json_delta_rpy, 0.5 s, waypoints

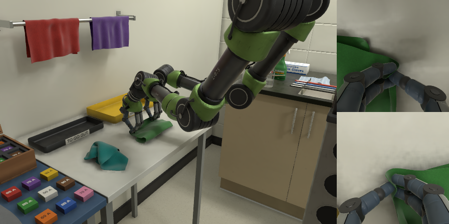R 668 -175 24, 0 0 -100, -99 14 0, 0, tips 0 -6 143, 12 7 145, -12 6 145. L 654 -16 25, 0 0 -100, 100 8 0, 0, tips 0 2 140, 12 -3 144, -12 -1 143. Base. Camera -88 822 549, 52 -77 -37, -83 -56 2

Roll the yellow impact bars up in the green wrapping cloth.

{"right": {"position": {"x": 0.7, "y": 0.0, "z": -2.1}, "rotation": {"roll": 0.0, "pitch": -0.1, "yaw": 0.0}, "thumb": {"thumb_x": 0.0, "thumb_y": 1.4, "thumb_z": -0.1}, "index": {"index_x": 0.0, "index_y": -0.5, "index_z": -0.4}, "middle": {"middle_x": 0.0, "middle_y": -1.9, "middle_z": -0.7}}, "left": {"position": {"x": 1.6, "y": 0.6, "z": -2.1}, "rotation": {"roll": 0.0, "pitch": 0.1, "yaw": 0.0}, "thumb": {"thumb_x": 0.0, "thumb_y": -14.9, "thumb_z": -8.5}, "index": {"index_x": 0.0, "index_y": 14.1, "index_z": -7.6}, "middle": {"middle_x": 0.0, "middle_y": 10.8, "middle_z": -5.8}}, "base": {"forward": 0.1, "left": 0.0, "turn_left": 0.0}}
